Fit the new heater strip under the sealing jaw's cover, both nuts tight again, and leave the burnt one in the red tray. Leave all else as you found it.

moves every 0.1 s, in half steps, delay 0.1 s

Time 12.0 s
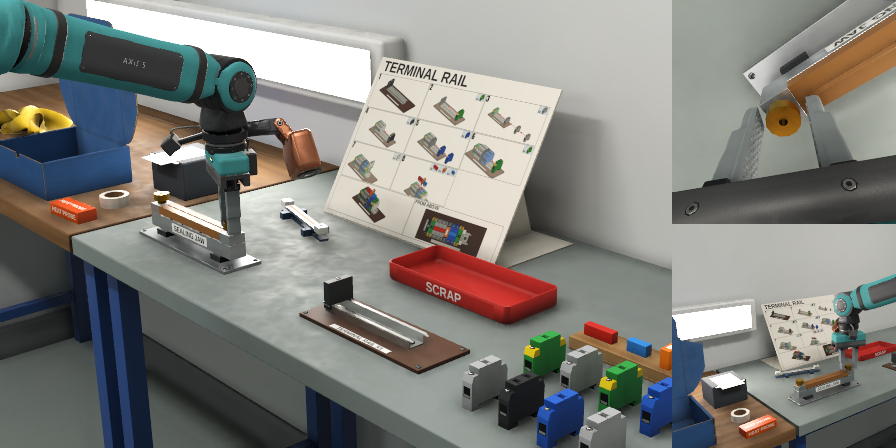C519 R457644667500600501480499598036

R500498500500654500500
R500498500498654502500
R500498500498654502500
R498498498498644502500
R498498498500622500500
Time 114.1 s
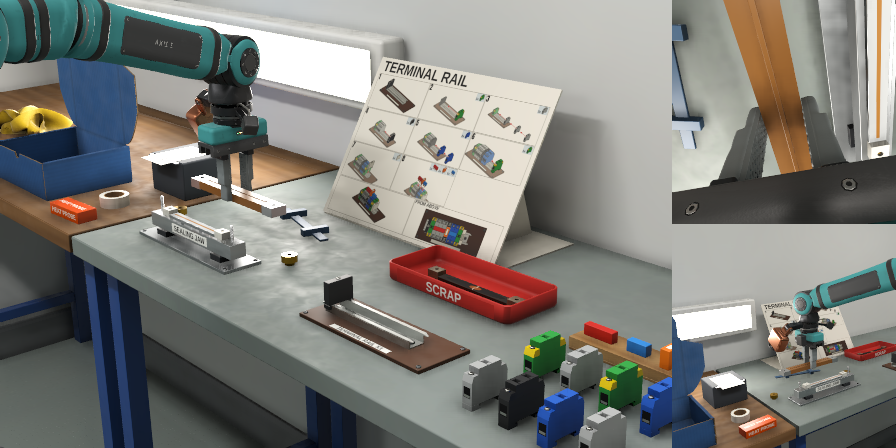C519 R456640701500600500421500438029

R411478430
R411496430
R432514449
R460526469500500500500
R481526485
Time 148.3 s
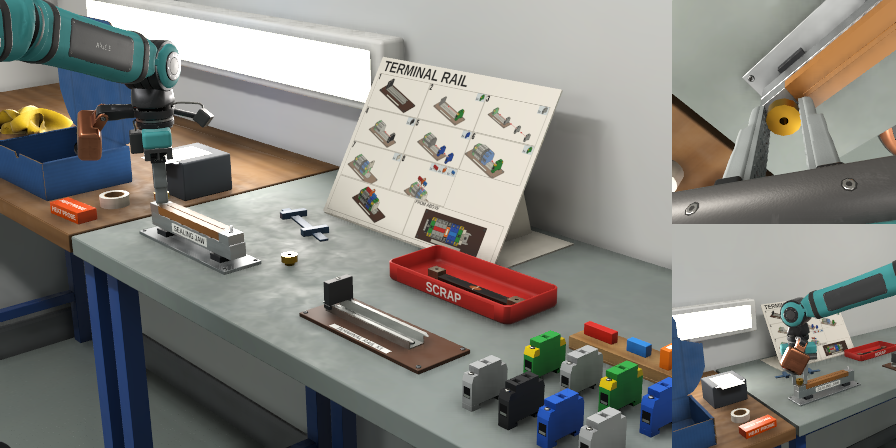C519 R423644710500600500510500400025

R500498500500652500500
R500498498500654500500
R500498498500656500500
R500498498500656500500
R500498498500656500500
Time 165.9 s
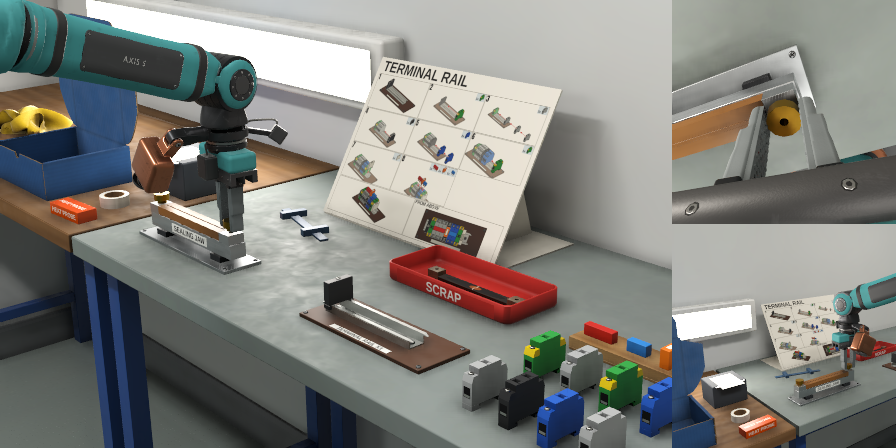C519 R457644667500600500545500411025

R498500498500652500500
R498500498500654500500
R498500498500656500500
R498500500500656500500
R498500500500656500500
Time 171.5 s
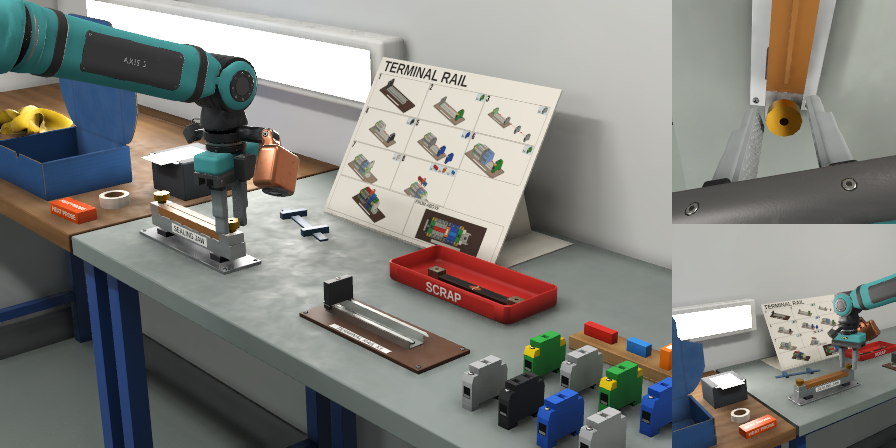C519 R457644667500600500545500590036

R498498498502346500500
R498496498502346500500
R498496498502346500500
R500496498502346500500
R500498498502346500500
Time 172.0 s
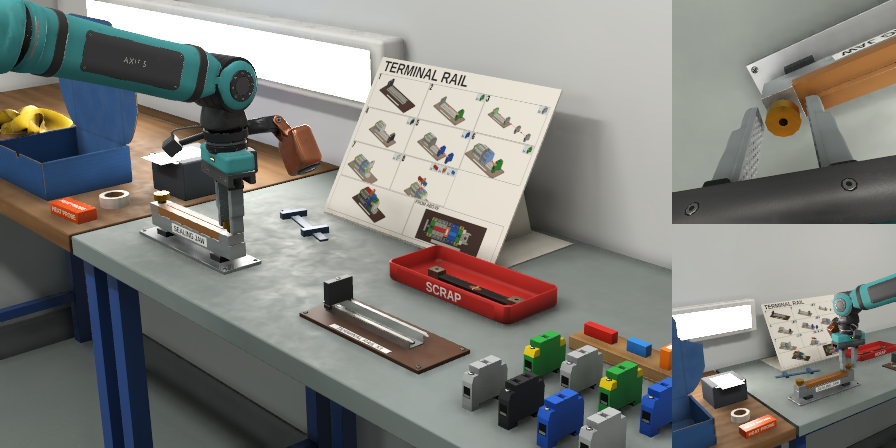C519 R457644667500600500445500583036

R500498498502346500500
R498498498500346500500
R498496498500346498500
R498496498500346500500
R498496498502346500500
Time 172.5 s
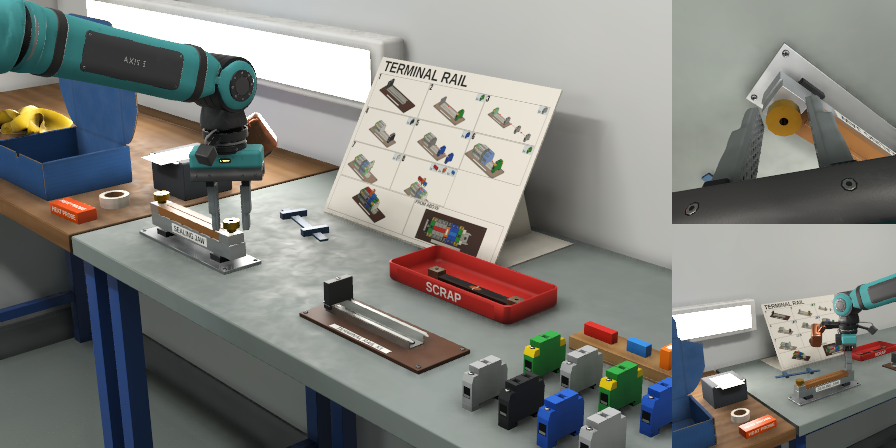C519 R457644667500600500400500494036

R498498500500346500500
R500498500500346500500
R500498500500346500500
R500496498500358500500
R498496498500380500500
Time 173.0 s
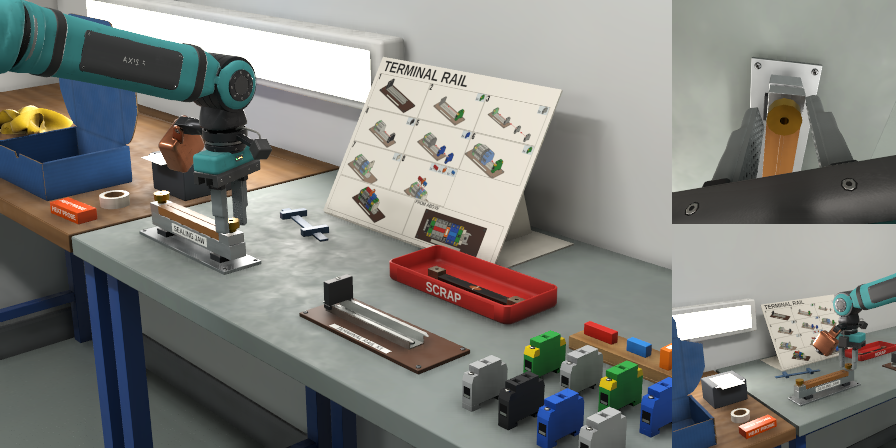C519 R457644667500600500455500411036

R498496498500414500500
R498498498500450500500
hold
hold
R498498498498498500464
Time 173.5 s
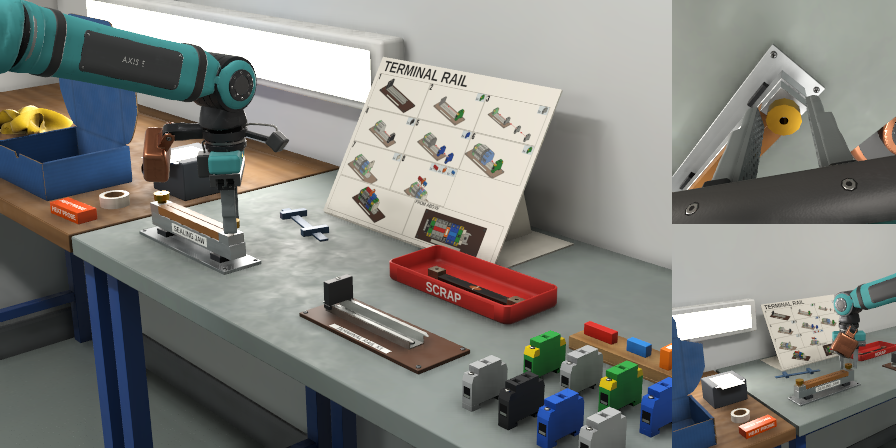C519 R457644667500600501502501400036

hold
hold
hold
R498498498500526500500
R498498498500570500500
R498498498500614500500
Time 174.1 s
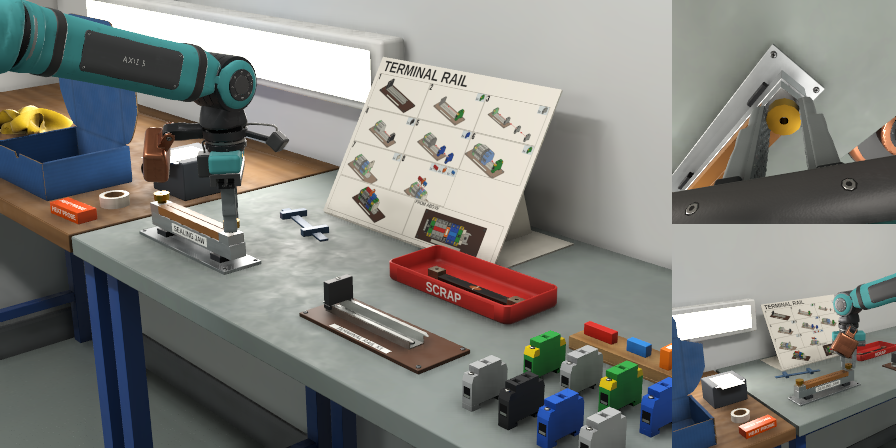C519 R457644667500600500500500400025

R498498498500640500500
R498498498500650500500
R498498498500652500500
R498498498500652500500
R498498498500654500500
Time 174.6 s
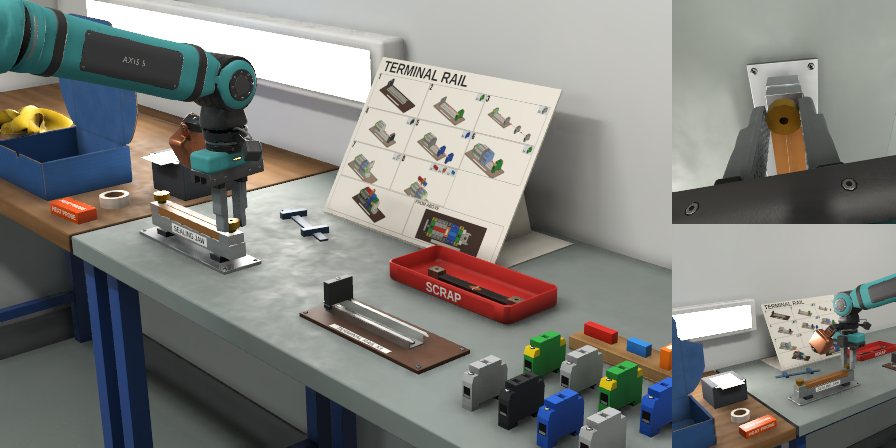C519 R457644667500600500424500436025

R498498498500654500500
R498498498500654500500
R498498498500654500500
R498498498500654500500
R498498498500654500500
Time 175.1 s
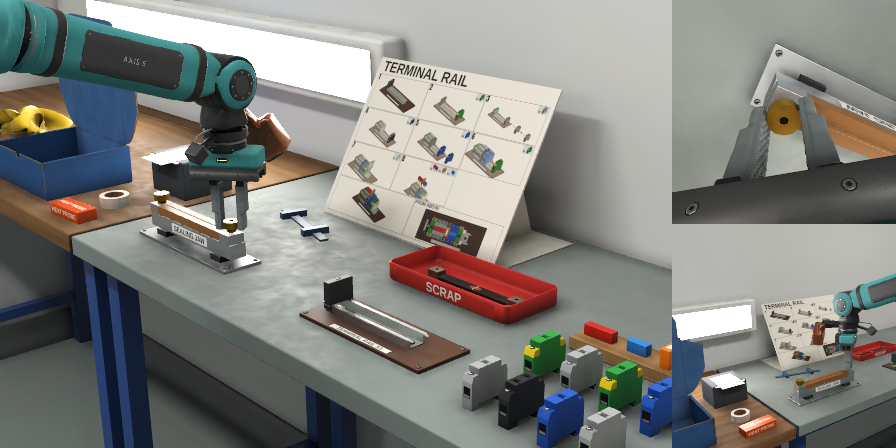C519 R457644667500600500406500533025

R498498498500654500500
R498498498500654500500
R498498498500654500500
R498498498500654500500
R498498498500654500500
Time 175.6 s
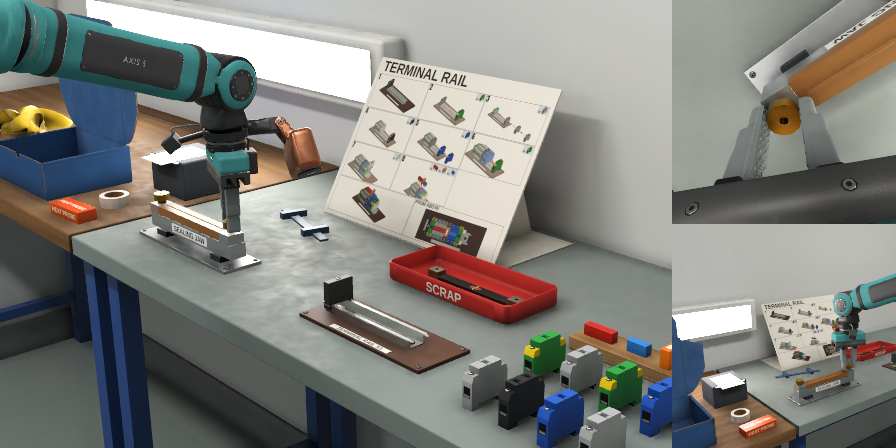C519 R457644667500600500482500598025

R498498498500654500500
R498498498500654500500
R498498500500654500500
R498498500500654500500
R498498500500654500500
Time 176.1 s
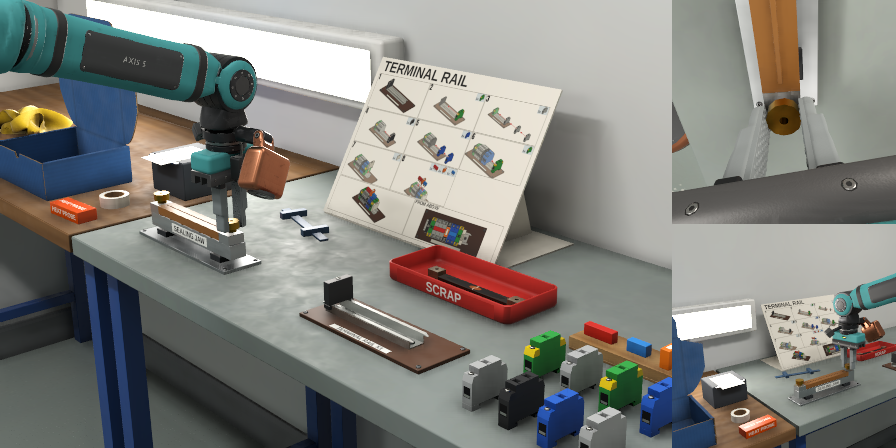C519 R457644667500600500576500565025

R498498500500654500500
R498498498500646500500
R498498498500630500500
R498498498500600500500
R498498498500562500500
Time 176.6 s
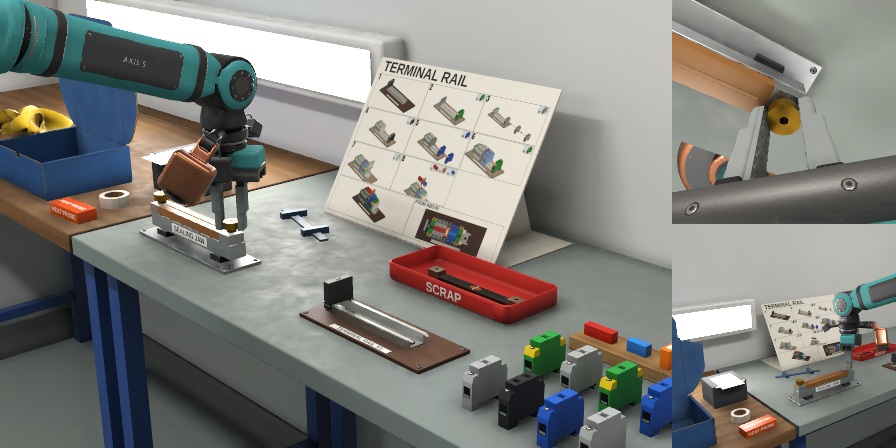C519 R457644667500600500596500471025

hold
hold
hold
hold
hold
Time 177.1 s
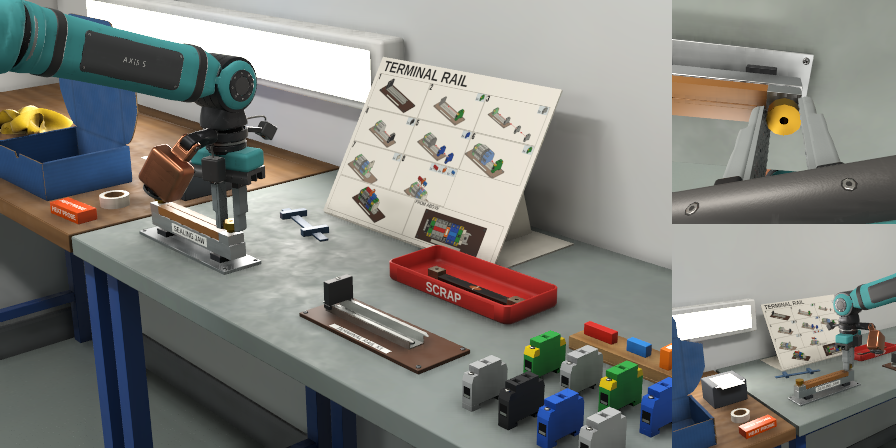C519 R457644667500600500584500446025

R498498500500500500511
hold
hold
hold
R500498498500474500500
R500498498500430500500
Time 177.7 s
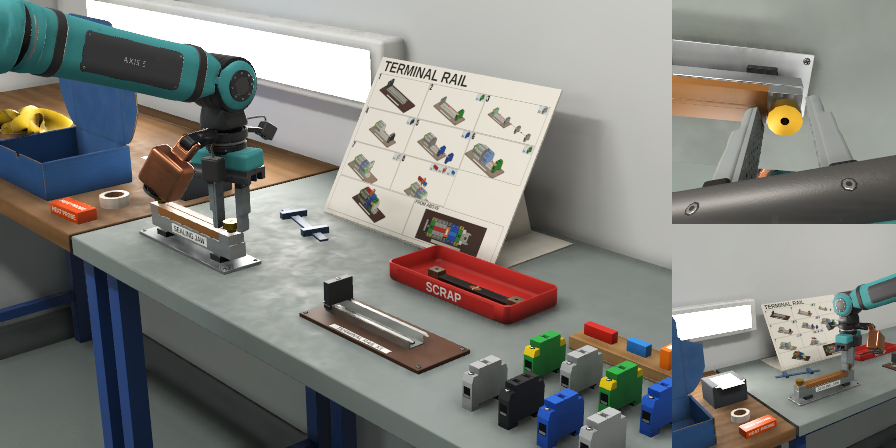C519 R457644667500600500584500446036

R498498498500388500500
R498498498500362500500
R498498498500350500500
R498498498500346498500
R498498498502346498500
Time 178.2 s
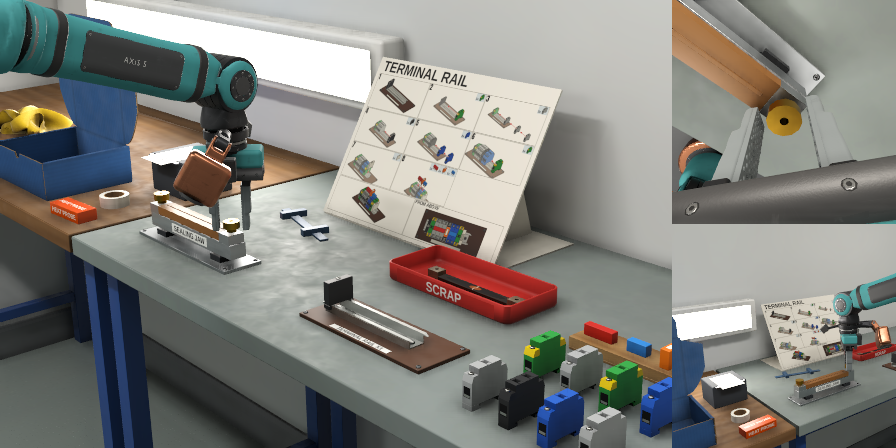C519 R457644667499600500599501510036

R498496498502346498500
R498496498500346500500
R500498500500346500500
R500498500500346500500
R498498500502346500500
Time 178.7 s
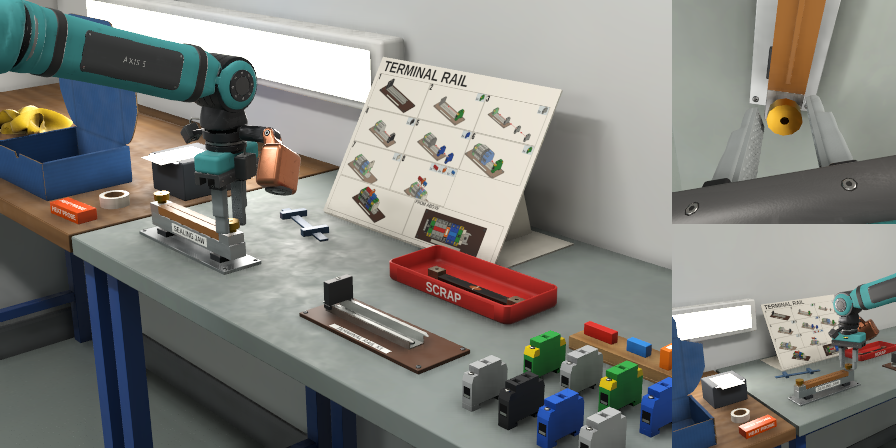C519 R457644667500600500541500591036

R498498498502346498500
R498498498502346498500
R498498498500346498500
R498498498500346500500
R498498498500346500500
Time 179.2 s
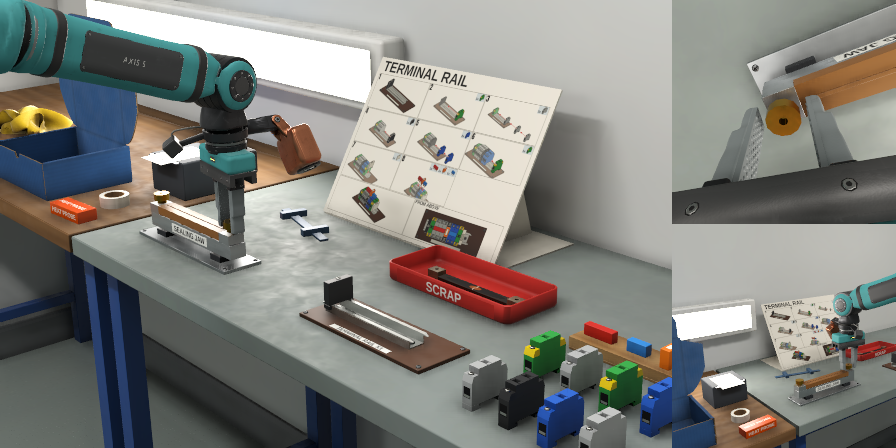C519 R457644667500600500441500581036

R500498498500346500500
R500496498500346500500
R500496498500346500500
R498498498500346502500
R498498498500346502500
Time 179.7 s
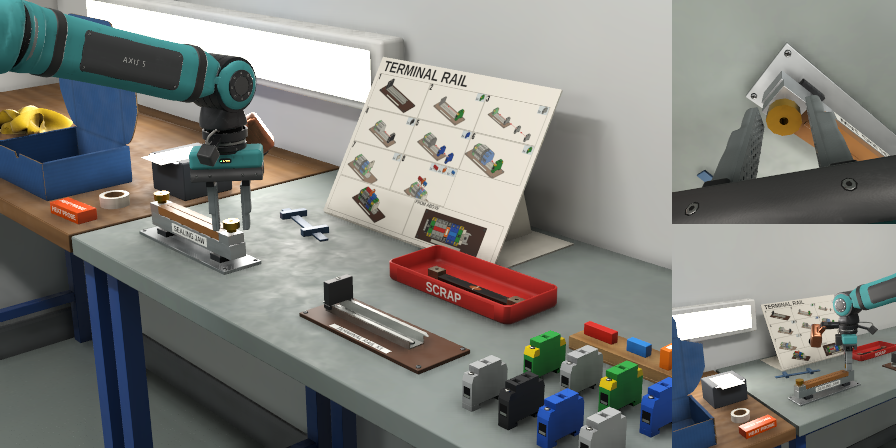C519 R457644667501600500401501490036

R498498498500346502500
R498498500500346500500
R498498500500358500500
R498498500500380500500
R500498498500414500500
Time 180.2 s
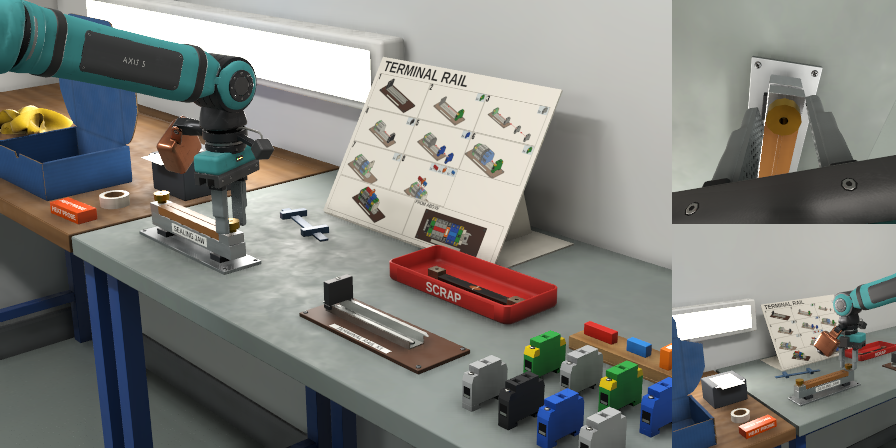C519 R457644667500600500458500409036

R500498498500450500500
hold
hold
R498498498500498500464
hold
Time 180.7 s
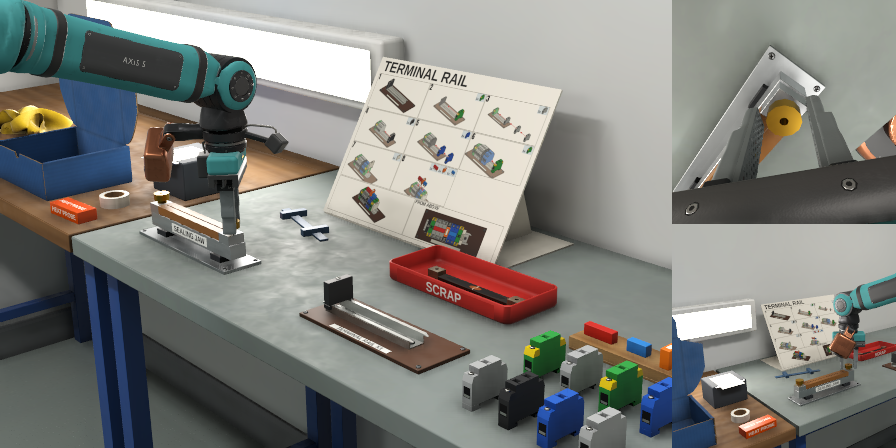C519 R457644667500600500496500400036

hold
hold
R498498498500526500500
R498498498500570500500
R498498498500614500500
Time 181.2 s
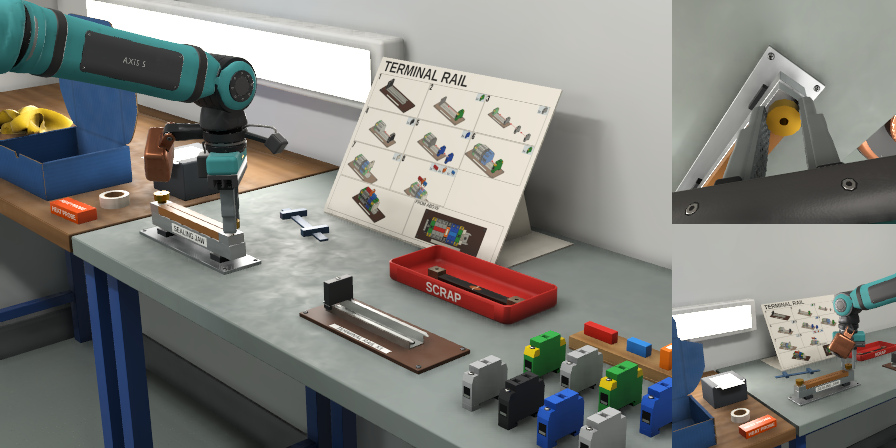C519 R457644667500600500490500400025

R498498498500640500500
R498498500500650500500
R498498500500652500500
R498498500500654500500
R498498500500654500500
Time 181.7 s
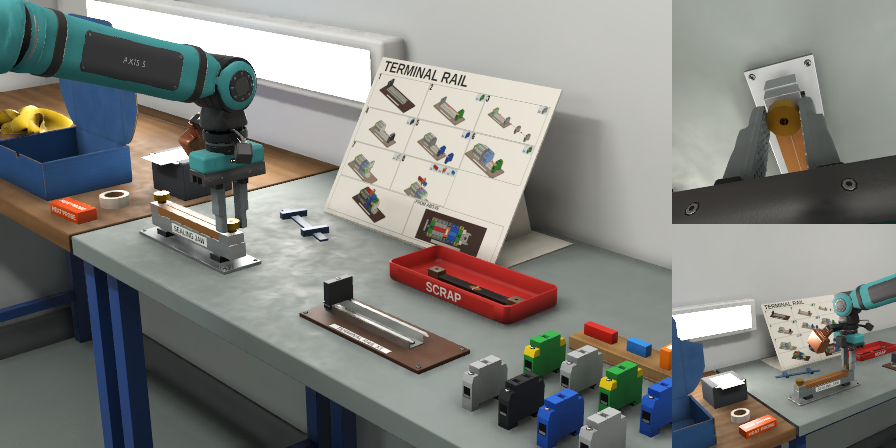C519 R457644667500600500414500449025

R498498500500654500500
R498498500500654500500
R498498500500654500500
R498498500500654500500
R498498500502654500500
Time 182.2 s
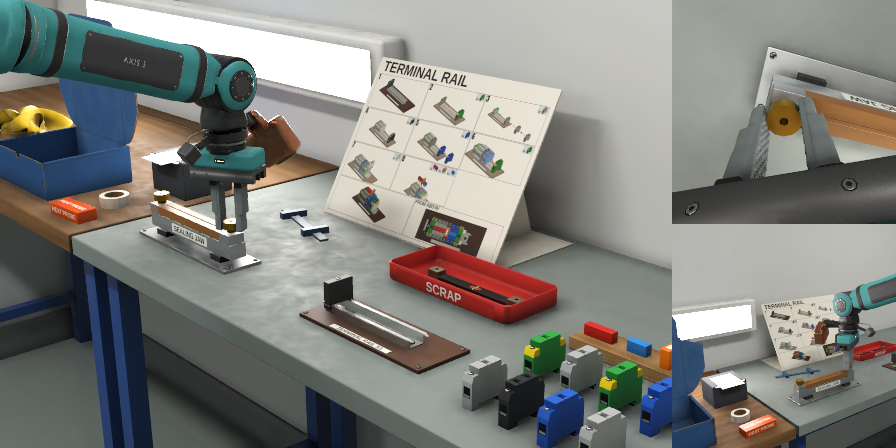C519 R457644667500600500413500549025

R498498500500654500500
R498498500500654500500
R498498500500654500500
R498498500500654500500
R498498498500654500500
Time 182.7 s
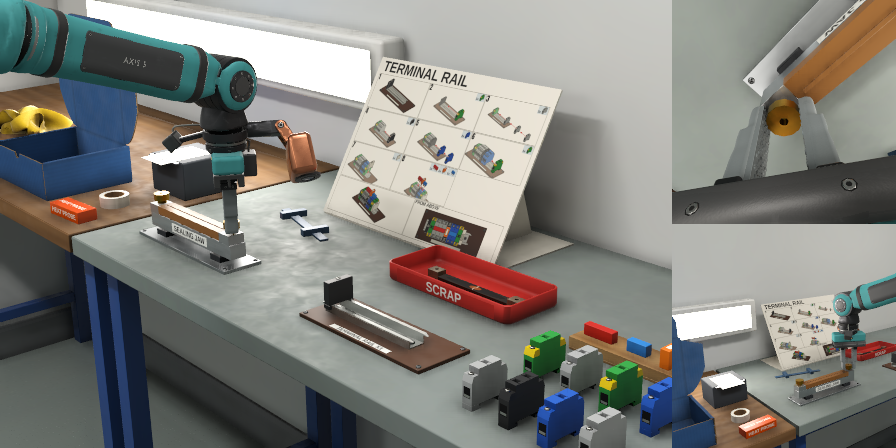C519 R457644667500600500498500600025

R498498498500654500500
R498498498500654500500
R498498498500654500500
R498498498500654500500
R498498498500654500500
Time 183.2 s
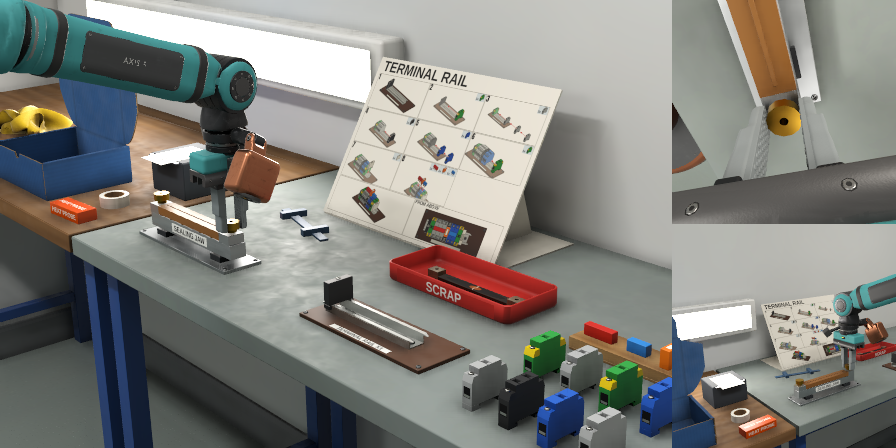C519 R457644667500600500586500552025

R498498498500654500500
R498498498500642500500
R498498498500620500500
R498498498500586500500
R498498498500550500500
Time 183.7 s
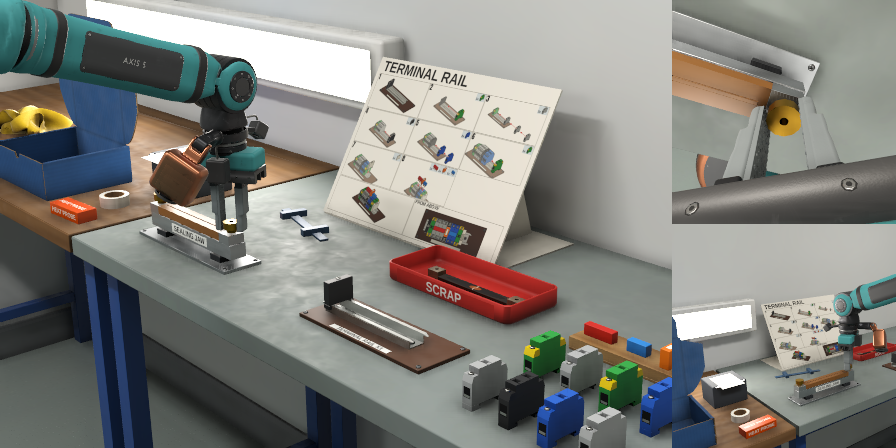C519 R457644667500600500592500460025

R498498498500524500500
hold
hold
hold
hold
R498498498500500500511
